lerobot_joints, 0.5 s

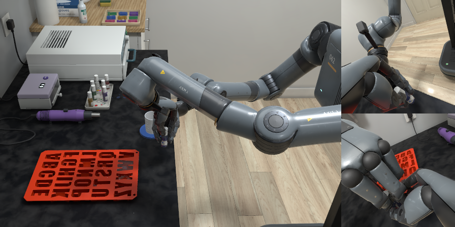R joints 20 26 -28 109 35 -52 80, 616 -17 101, 8 86 -50, 96 -20 -19, 5, tips 17 31 123, 25 60 124, 6 45 64, -14 43 56. L joints 77 20 -46 51 102 -98 -81, 613 -11 141, 0 -1 -100, 61 79 -1, 7, tips 17 -33 123, 24 -56 125, 6 -57 124, -13 -40 65. Torso joints 601. Camera 642 875 808, -4 -82 -57, -100 4 2
{"right_j1.pos": 20.0, "right_j2.pos": 26.1, "right_j3.pos": -27.9, "right_j4.pos": 109.2, "right_j5.pos": 34.8, "right_j6.pos": -52.0, "right_j7.pos": 80.3, "right_grip.pos": 6, "right_thumb_x.pos": 16.5, "right_thumb_y.pos": 30.7, "right_thumb_z.pos": 123.2, "right_index_x.pos": 24.7, "right_index_y.pos": 60.1, "right_index_z.pos": 124.4, "right_middle_x.pos": 5.6, "right_middle_y.pos": 44.9, "right_middle_z.pos": 63.6, "right_ring_x.pos": -13.6, "right_ring_y.pos": 43.2, "right_ring_z.pos": 56.2, "left_j1.pos": 76.9, "left_j2.pos": 19.6, "left_j3.pos": -45.7, "left_j4.pos": 51.2, "left_j5.pos": 102.0, "left_j6.pos": -98.3, "left_j7.pos": -81.3, "left_grip.pos": 7, "left_thumb_x.pos": 16.7, "left_thumb_y.pos": -33.1, "left_thumb_z.pos": 123.2, "left_index_x.pos": 24.3, "left_index_y.pos": -56.3, "left_index_z.pos": 124.6, "left_middle_x.pos": 5.6, "left_middle_y.pos": -56.9, "left_middle_z.pos": 124.4, "left_ring_x.pos": -13.2, "left_ring_y.pos": -40.4, "left_ring_z.pos": 64.7, "t1.pos": 601.3}

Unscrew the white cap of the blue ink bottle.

{"right_j1.pos": 19.9, "right_j2.pos": 26.2, "right_j3.pos": -27.9, "right_j4.pos": 109.1, "right_j5.pos": 35.0, "right_j6.pos": -51.8, "right_j7.pos": 80.1, "right_grip.pos": 0, "right_thumb_x.pos": 18.7, "right_thumb_y.pos": 40.3, "right_thumb_z.pos": 120.5, "right_index_x.pos": 23.7, "right_index_y.pos": 50.7, "right_index_z.pos": 121.2, "right_middle_x.pos": 5.6, "right_middle_y.pos": 44.9, "right_middle_z.pos": 63.8, "right_ring_x.pos": -13.5, "right_ring_y.pos": 43.3, "right_ring_z.pos": 56.1, "left_j1.pos": 64.6, "left_j2.pos": 35.1, "left_j3.pos": -47.7, "left_j4.pos": 84.4, "left_j5.pos": 89.4, "left_j6.pos": -72.4, "left_j7.pos": -31.5, "left_grip.pos": 0, "left_thumb_x.pos": 17.6, "left_thumb_y.pos": -45.3, "left_thumb_z.pos": 119.9, "left_index_x.pos": 23.8, "left_index_y.pos": -49.1, "left_index_z.pos": 122.6, "left_middle_x.pos": 5.6, "left_middle_y.pos": -50.3, "left_middle_z.pos": 121.8, "left_ring_x.pos": -13.2, "left_ring_y.pos": -40.4, "left_ring_z.pos": 60.1, "t1.pos": 602.5}
